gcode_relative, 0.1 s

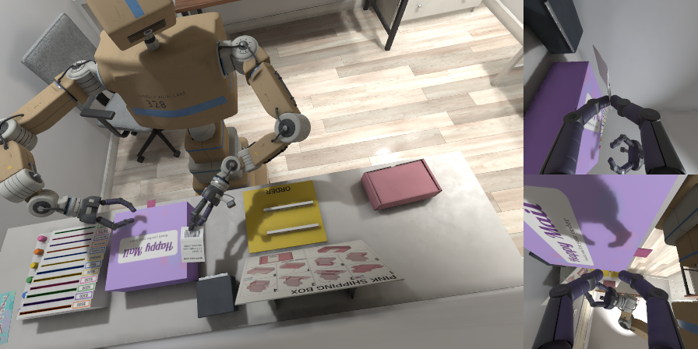R 466 -176 976, 0 71 -70, -99 -8 -8, 22, tips 0 -19 146, 0 19 146. L 530 54 983, 83 -55 -10, 8 -5 100, 0, tips 0 6 145, 0 -6 146. Base. Camera 761 361 1767, -45 -8 -89, 5 99 -12

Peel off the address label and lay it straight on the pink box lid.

T1 G91 G1 X0.0 Y0.0 Z0.0 A0.0 B0.0 C0.0 S22.3
T2 G91 G1 X-21.5 Y-8.6 Z-0.8 A0.0 B-0.1 C-1.9 S0.0
